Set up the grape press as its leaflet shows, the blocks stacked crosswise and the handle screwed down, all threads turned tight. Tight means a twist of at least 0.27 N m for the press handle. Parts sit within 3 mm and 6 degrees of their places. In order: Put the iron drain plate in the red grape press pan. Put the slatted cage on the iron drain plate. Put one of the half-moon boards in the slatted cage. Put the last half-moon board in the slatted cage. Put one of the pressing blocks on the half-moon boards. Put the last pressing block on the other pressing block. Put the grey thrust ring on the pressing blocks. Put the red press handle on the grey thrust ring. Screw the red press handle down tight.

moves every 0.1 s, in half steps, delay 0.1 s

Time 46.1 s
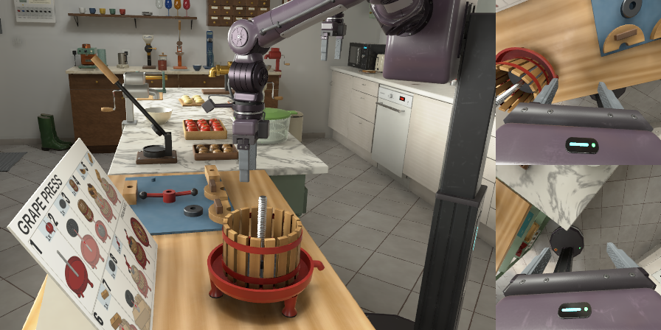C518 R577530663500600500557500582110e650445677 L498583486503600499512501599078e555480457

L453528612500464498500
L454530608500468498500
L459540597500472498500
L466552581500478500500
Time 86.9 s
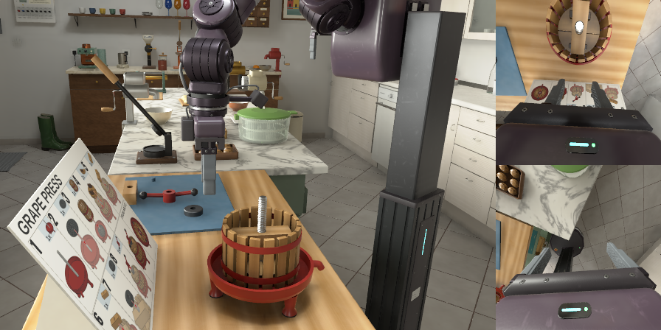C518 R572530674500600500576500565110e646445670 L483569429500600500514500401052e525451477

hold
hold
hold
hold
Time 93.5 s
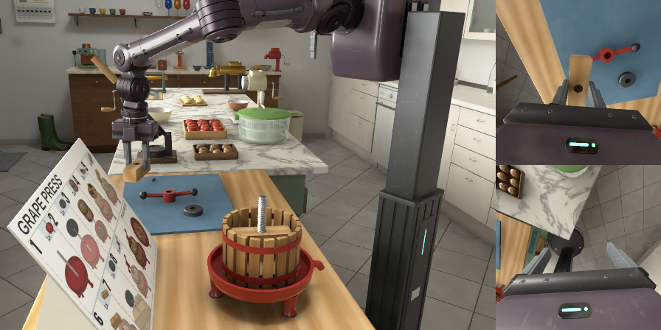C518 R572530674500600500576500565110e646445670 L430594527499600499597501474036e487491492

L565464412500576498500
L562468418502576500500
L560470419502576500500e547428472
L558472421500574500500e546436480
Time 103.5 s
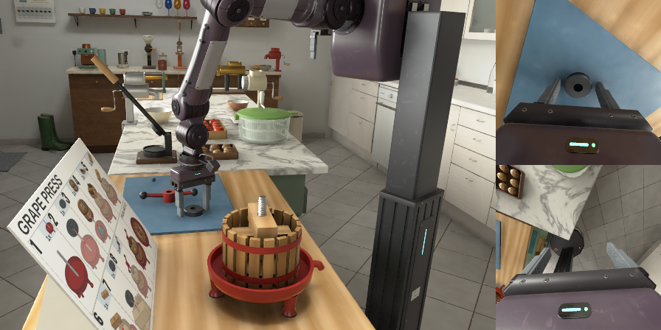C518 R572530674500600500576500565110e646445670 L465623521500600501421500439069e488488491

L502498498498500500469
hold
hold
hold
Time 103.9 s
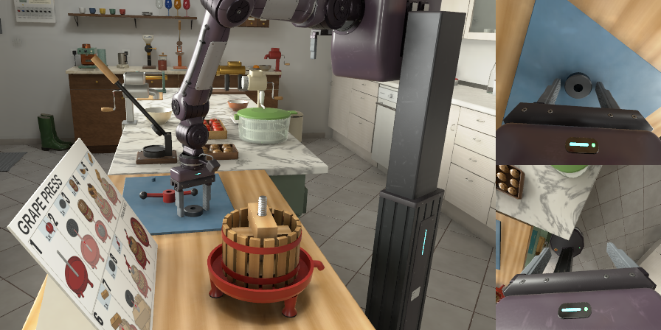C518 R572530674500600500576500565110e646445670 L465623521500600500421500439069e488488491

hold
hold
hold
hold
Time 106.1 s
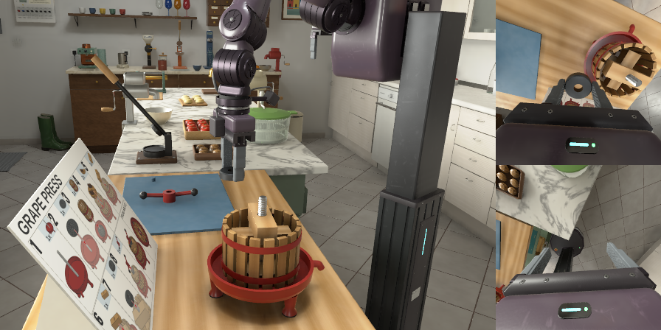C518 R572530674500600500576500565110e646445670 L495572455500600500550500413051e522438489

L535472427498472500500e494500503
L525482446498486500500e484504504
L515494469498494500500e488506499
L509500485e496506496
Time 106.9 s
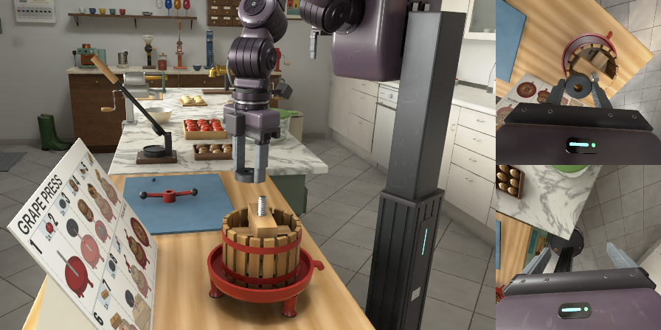C518 R572530674500600500576500565110e646445670 L501569442500600499562499421051e520439489

L513502489
L522506476
L527510470502500500500
L527510470
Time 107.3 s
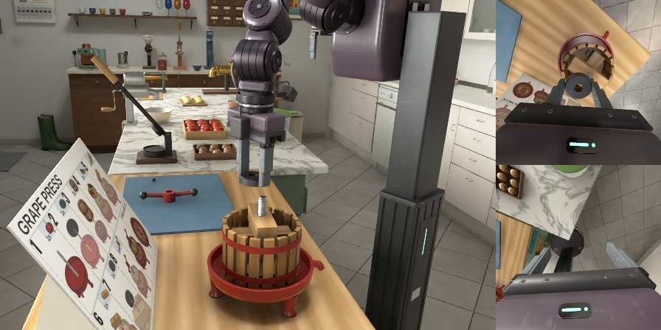C518 R572530675500600500576500565110e646445670 L504571438500600500562500421051e521441487

L522510478
L517512486
L511514493
L504514496
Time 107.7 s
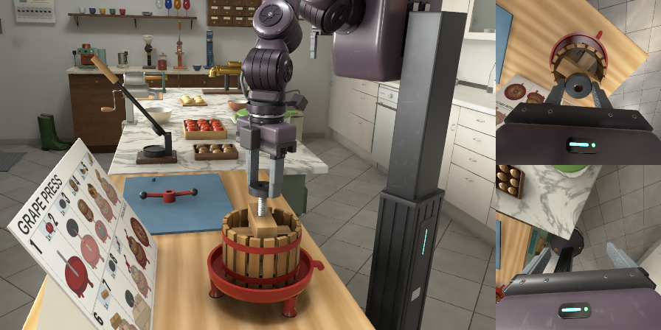C518 R572530674500600500576500565110e646445670 L507574435500600500562500421051e521444484

L502516498
L504522500
L504528500
L502534500
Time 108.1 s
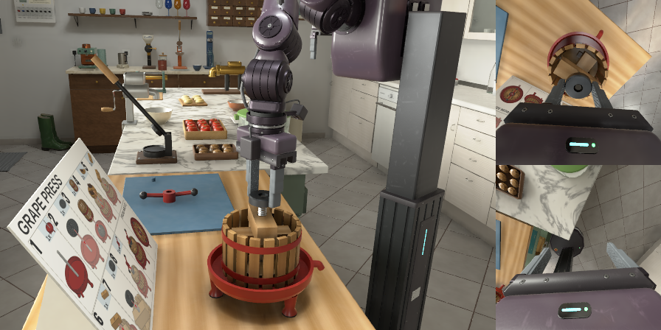C518 R572530674500600500576500565110e646445670 L507579435500600500562500421051e520448481

L504528500
L504518500
hold
hold
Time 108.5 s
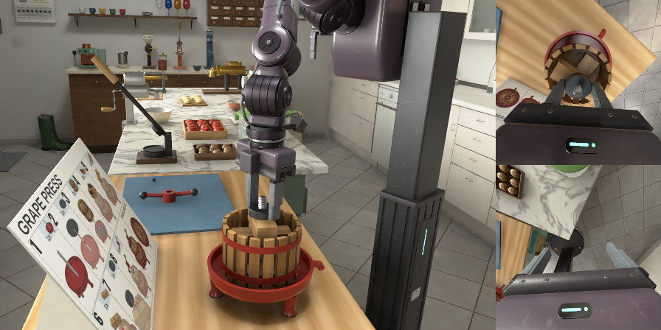C518 R572530675500600500576500565110e646445670 L507584435500600500562500421051e519451480

hold
hold
L502502500500500500517
hold
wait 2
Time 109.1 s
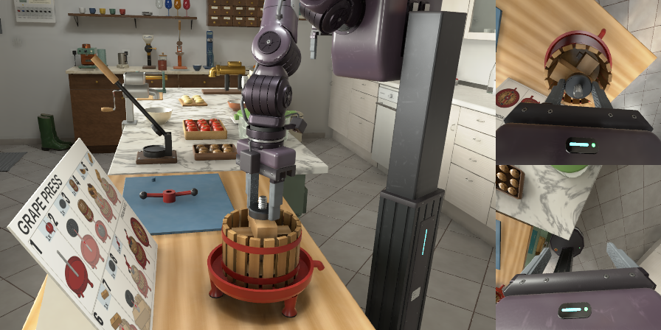C518 R572530675500600500576500565110e646445670 L507584435500600500562500421061e519452479

L502500498
hold
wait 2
L504474500
L502446500
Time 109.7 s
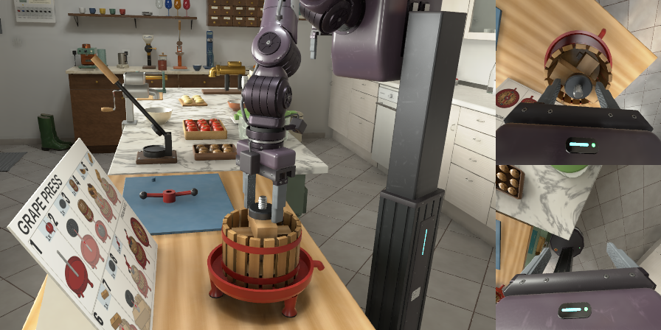C518 R572530675500600500576500565110e646445670 L507584435500600500562500421068e519452479

L499432506
L494434520
L475452550500504500500
L456476580502506500496e473466552
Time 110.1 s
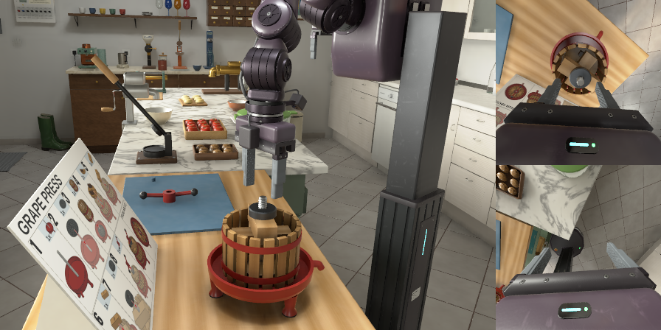C518 R572530674500600500576500565110e646445670 L506570438500600499561499421068e520439489

L445500597502508500500e463478549
L440518607500510500494e471488535
L439528609500512500500
L444530605500514502500
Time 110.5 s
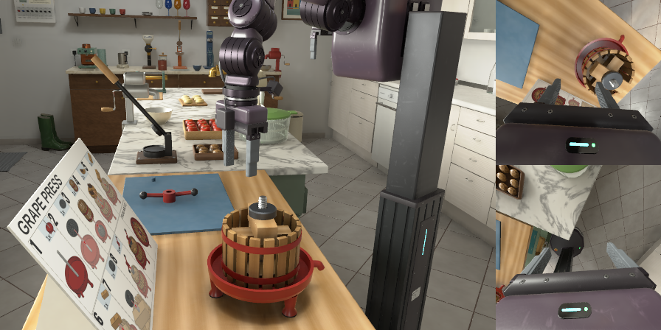C518 R572530675500600500576500565110e646445670 L492571460500600500556500417062e513436497

L444532605502514502500
L444532605502514500496
L442532607500514500500
L440532607500516500500
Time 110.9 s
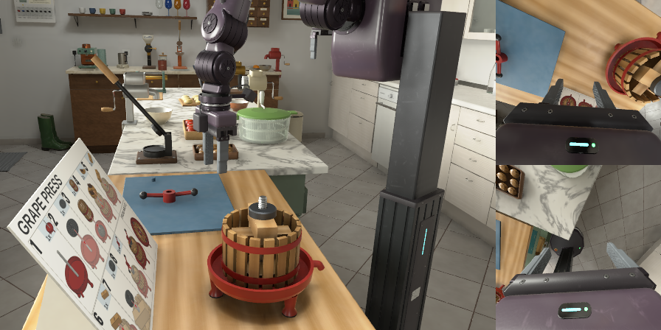C518 R572530674500600500576500565110e646445670 L479578483500600500546500411058e506440499

L440532607500516500500
L442532607500514502500
L442532607500514502500
L442532607500514500497
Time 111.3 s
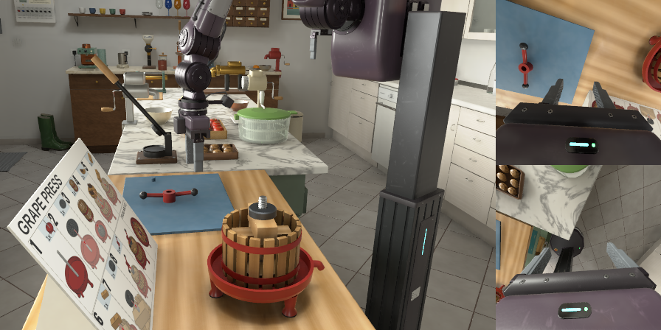C518 R572530675500600500576500565110e646445670 L465586507500600500536500407058e497449499

L442536607502512500500
L444540601502512502500
L458536578500510502500
L470532557500506500500
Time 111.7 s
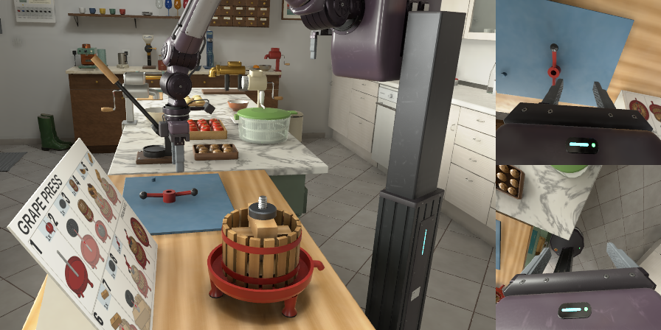C518 R572530675500600500576500565110e646445670 L452595529500600500527500404058e487468498

L475530548500504502500e488608479
Re496502502 L478532538e508644461
L483536529502502502500e524662464
L494538518500502500500
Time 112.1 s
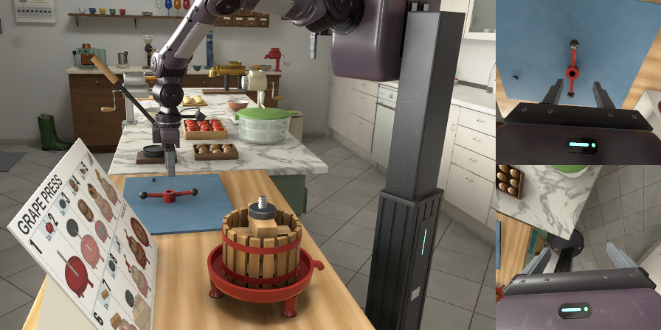C518 R572530675500600500576500565110e646445670 L446603539500600500524500403055e488495492

L501526512
L503514506
hold
hold
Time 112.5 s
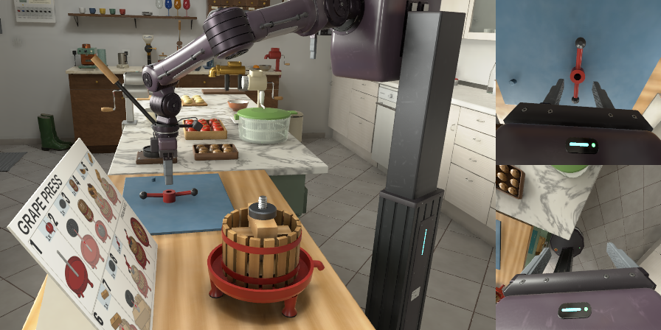C518 R572530674500600500576500565110e646445670 L445608541500600500523500403055e490506492

hold
hold
hold
hold
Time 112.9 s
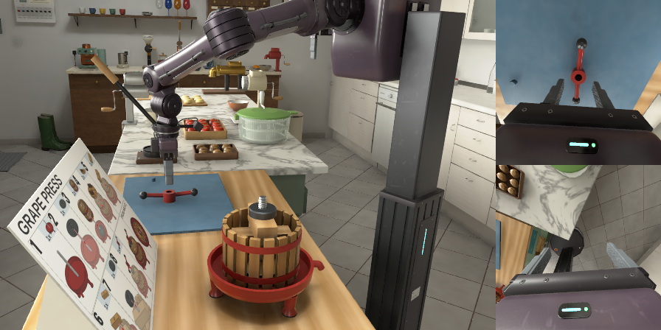C518 R572530674500600500576500565110e646445670 L445608541500600500523500403055e490506492

L502498498
hold
L504496498
hold
hold
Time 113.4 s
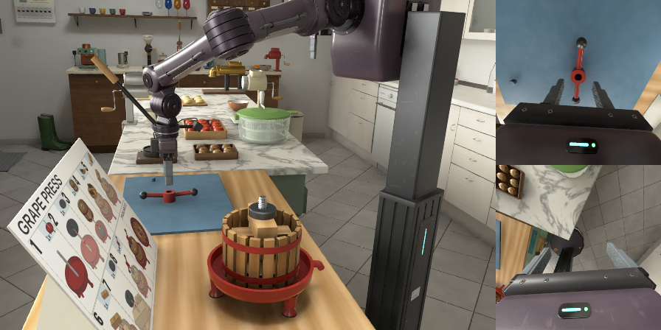C518 R572530675500600500576500565110e646445670 L445608541500600500523500403055e490505492

L504522498
L506546499502502500500
L506552501
L504544500500500500500
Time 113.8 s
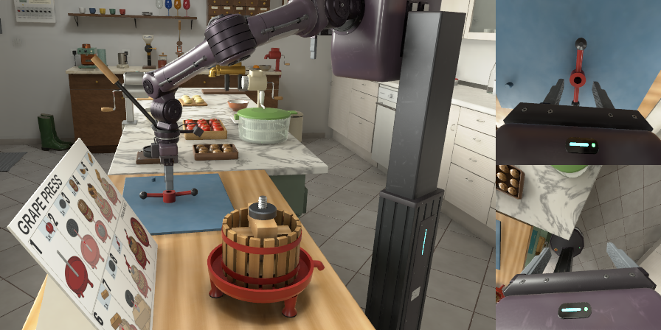C518 R572530674500600500576500565110e646445670 L445615541500600501523501403055e491512493

L504536500
L502526500
L504512500
L504502498
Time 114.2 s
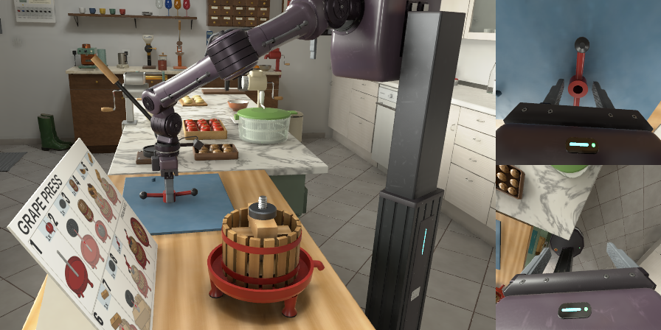C518 R572530675500600500576500565110e646445670 L445622541500600500523500403055e492517495

hold
L502498498500500500467
hold
hold
hold
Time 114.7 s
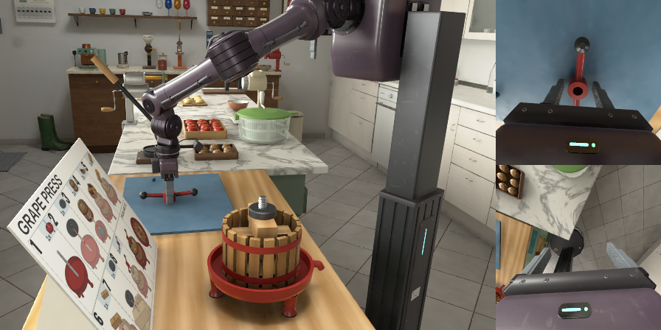C518 R572530674500600500576500565110e646445670 L445623541501600500523500403053e492518495

hold
hold
hold
hold
L504468498500500502490
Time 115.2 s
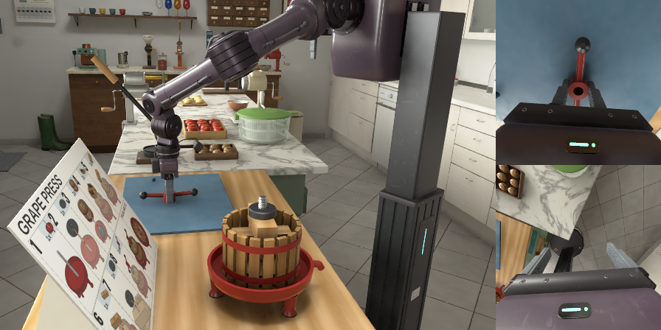C518 R572530675500600500576500565110e646445670 L445623541500600500523500403036e492518495

L504442496500500502490
L507436489500500500490
L514444479
L514448477500498500500
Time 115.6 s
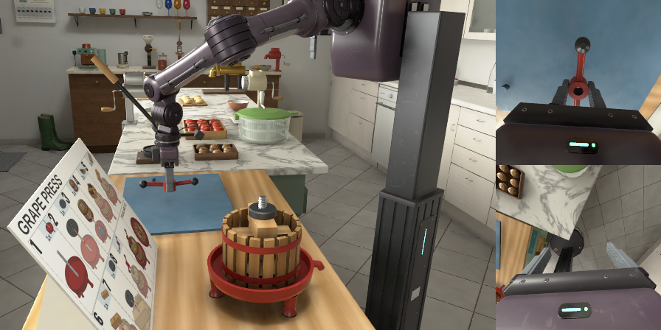C518 R572530674500600500576500565110e646445670 L447611539500600500523500403036e490504491

L514452477e470368517
L523456468e470348545
L532458457e487358547
L535458447502498500500e502388542
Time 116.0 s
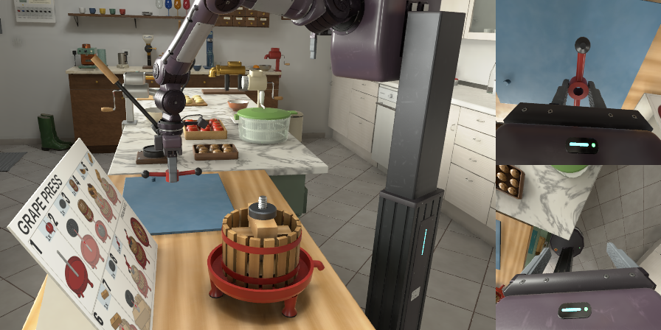C518 R572530675500600500576500565110e646445670 L451602532500600500523500403036e485474499

L540458434500496500500e515410528
L550456414500494500500e529420513
L558454401500494500500
L562456399500494500500
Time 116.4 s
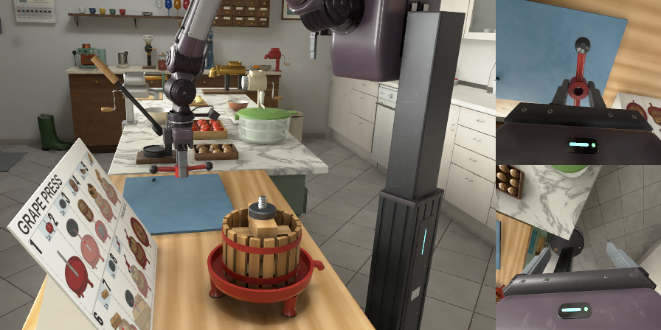C518 R572530674500600500576500565110e646445670 L461593515500600500527500404036e491454502

L562458399500494500500
L562458399500494500500
L562458399498494500500
L562458399498494500500
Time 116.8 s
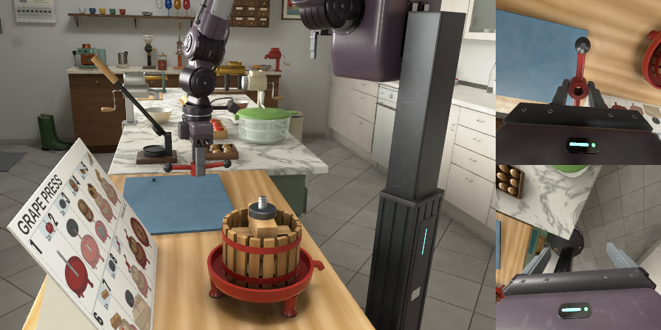C518 R572530674500600500576500565110e646445670 L474584493500600500532500405036e500443503

L562458399500494500500
L562458397500494500500
L560458397500494500500e516486500
L562458397498494500500
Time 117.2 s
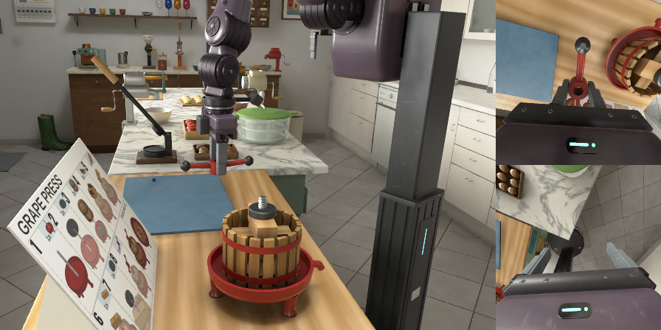C518 R572530674500600500576500565110e646445670 L487576471500600501536501407036e505438502

L561462403498496500500
L557466409500496500500
L550472420
L538482439
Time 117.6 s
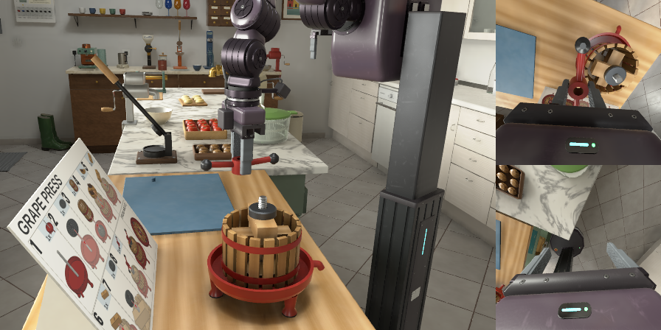C518 R572530674500600500576500565110e646445670 L499569451500600500539500408036e509438498

L526492460
L514500479
L509502491
hold
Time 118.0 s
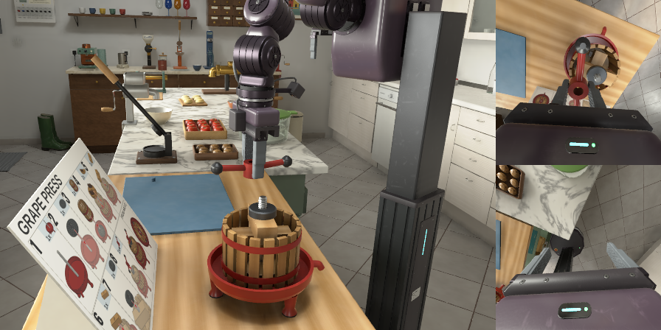C518 R572530674500600500576500565110e646445670 L503569445500600500539500408036e509440496

hold
hold
hold
hold
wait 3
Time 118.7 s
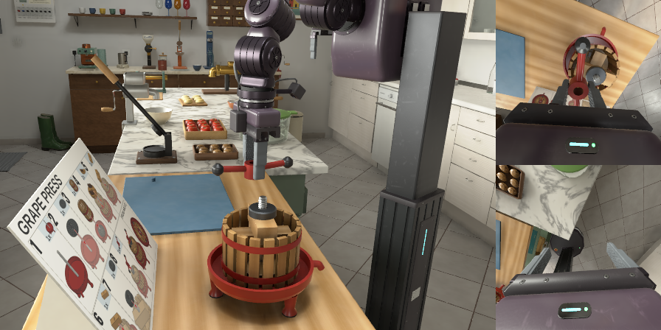C518 R572530674500600500576500565110e646445670 L503569445500600500539500408036e509440496

hold
L504498500
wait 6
L509500485
L515504469
L520506462
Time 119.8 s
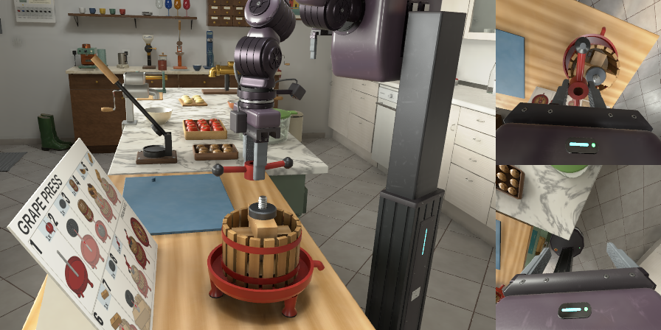C518 R572530675500600500576500565110e646445670 L504569443500600500539500408036e509442494

L520510462
L515512469
L510512481498500500500
L507514491
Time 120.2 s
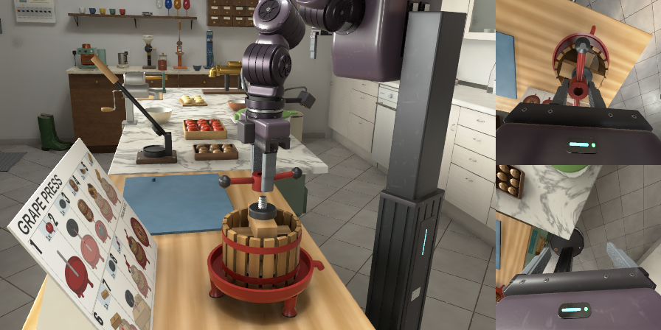C518 R572530674500600500576500565110e646445670 L507572436500600500539500408036e510446489

L504516496
L504510500
hold
hold
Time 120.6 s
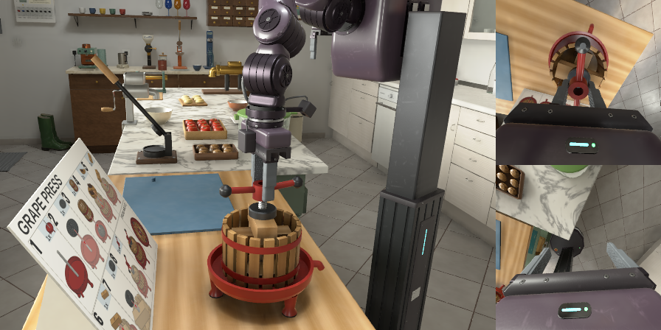C518 R572530675500600500576500565110e646445670 L507575435500600499539499408036e509448488

hold
L502500500500514502500
L502502500500532502500
L502502500500554500500
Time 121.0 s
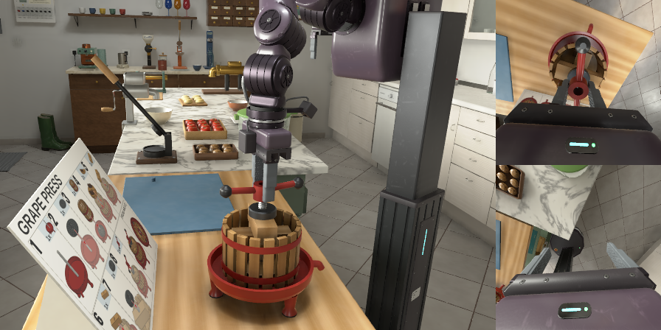C518 R572530674500600500576500565110e646445670 L507576435499600499532500405036e508449488

L502500500500574500500
L502500500500584500500
L502500500500584500500
L502500502500584500500
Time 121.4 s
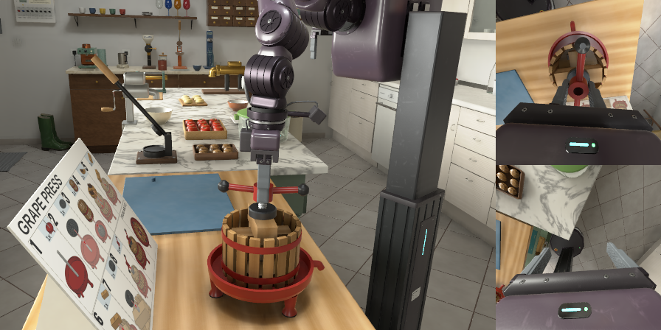C518 R572530674500600500576500565110e646445670 L507576434499600500476500403036e502453490

L502500502500584500500
L502500502500584500500
L502500502500586500500
L502500502500584500500
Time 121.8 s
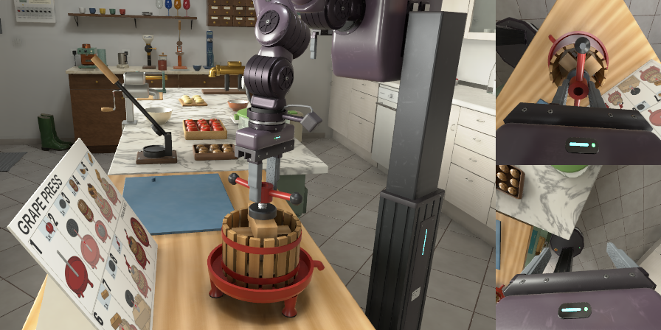C518 R572530674500600500576500565110e646445670 L507576434499600500423500437036e497458492

L502500502500584500500
L502500502500584500500
L504500504500582500500e487512507
L504500504500570500500
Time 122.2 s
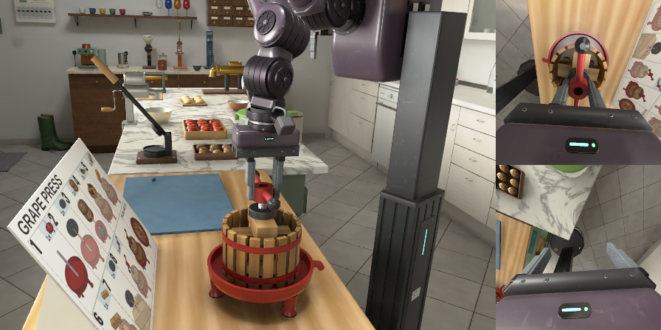C518 R572530674500600500576500565110e646445670 L507576434500600501400500496036e493462493

L504498504500554500500
L504494504500530500500
L504490504500510500500
hold
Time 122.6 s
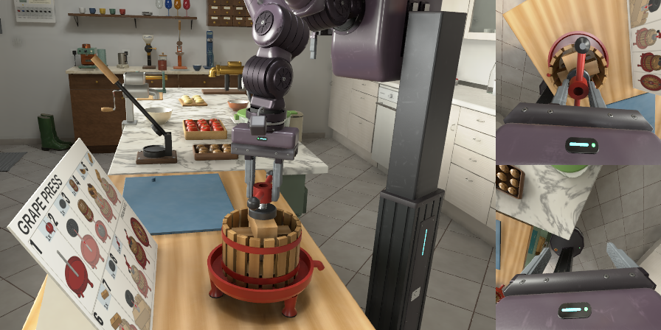C518 R572530674500600500576500565110e646445670 L507576434500600501404500529036e492463494

hold
hold
L504492504500500500516
hold
L504492504500498500500
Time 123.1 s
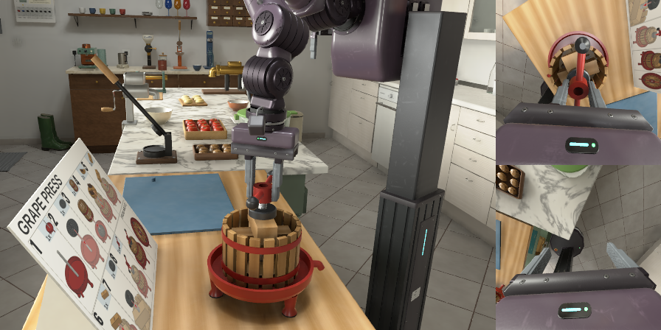C518 R572530674500600500576500565110e646445670 L507576434500600501405500530036e492463494

L504492502
hold
hold
L503494494
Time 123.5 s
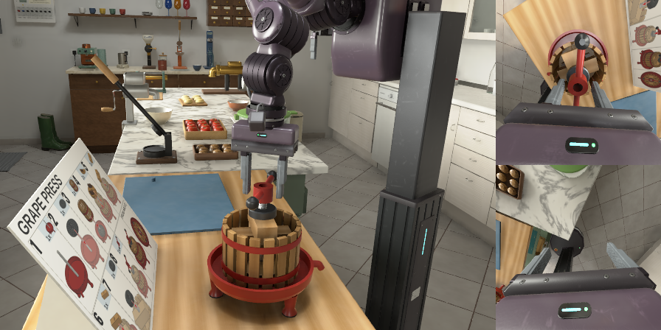C518 R572530675500600500576500565110e646445670 L507575435500600501404500529052e492463494

L505478494
L506466497498492500500
L510462501498480500500
L518468502500472500460
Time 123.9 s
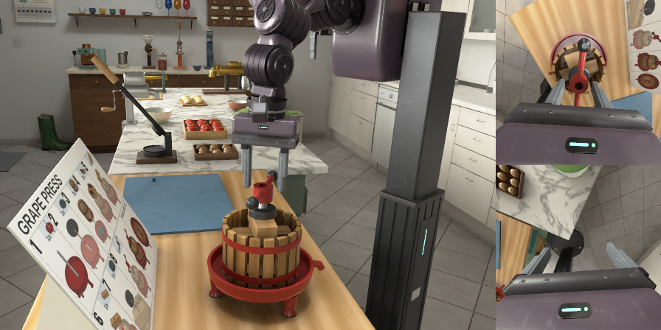C518 R572530674500600500576500565110e646445670 L508570434500600500403500525052e492460495

L530480499500468500460
L538494500500468500460
L540500498500468502500
L535504493500468500500
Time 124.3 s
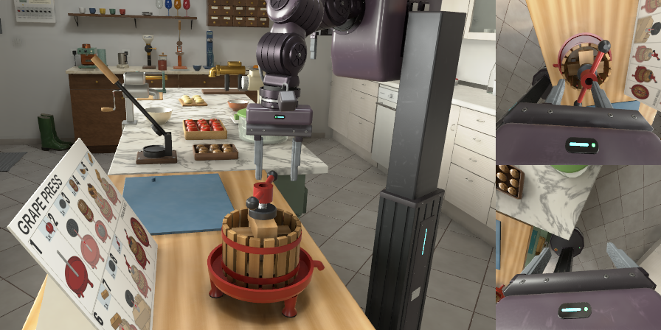C518 R572530675500600500576500565110e646445670 L514567435500600500400500501049e494457496

L527508487502468500460
L516514479500468500472
L501522472500470500500e514514475
L485526464500470500500e500538478
